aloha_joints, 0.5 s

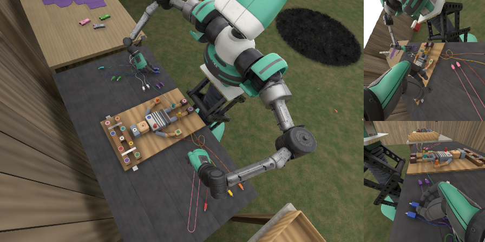R joints 91 81 -125 88 -36 73 106, 280 -356 20, -57 23 -79, 37 93 1, 9, tips 21 31 124, 21 64 126, 5 45 116, -9 33 67, -20 34 60. L joints 99 69 -90 82 130 -94 -110, 461 336 222, 17 -11 -98, 52 86 0, 9, tips 21 -30 124, 21 -63 125, 5 -44 116, -9 -33 67, -20 -34 60. Torso joints 281. Base. Camera 671 409 928, -34 -33 -88, -83 55 12
[1.719, 1.203, -1.575, 1.427, 2.262, -1.648, -1.913, 0.09, 0.021, -0.030, 0.124, 0.021, -0.063, 0.125, 0.005, -0.044, 0.116, -0.009, -0.033, 0.067, -0.020, -0.034, 0.060, 1.590, 1.415, -2.173, 1.543, -0.633, 1.281, 1.847, 0.09, 0.021, 0.031, 0.124, 0.021, 0.064, 0.126, 0.005, 0.045, 0.116, -0.009, 0.033, 0.067, -0.020, 0.034, 0.060, 0.281, 0.000, 0.000, 0.000]

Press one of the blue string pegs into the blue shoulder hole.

[1.719, 1.203, -1.575, 1.428, 2.262, -1.648, -1.912, 0.10, 0.022, -0.030, 0.124, 0.021, -0.063, 0.125, 0.005, -0.044, 0.116, -0.009, -0.033, 0.068, -0.019, -0.035, 0.060, 1.536, 1.411, -2.191, 1.560, -0.622, 1.220, 1.800, 0.10, 0.021, 0.030, 0.124, 0.021, 0.064, 0.126, 0.005, 0.045, 0.117, -0.009, 0.033, 0.067, -0.019, 0.034, 0.060, 0.281, 0.000, 0.000, 0.000]
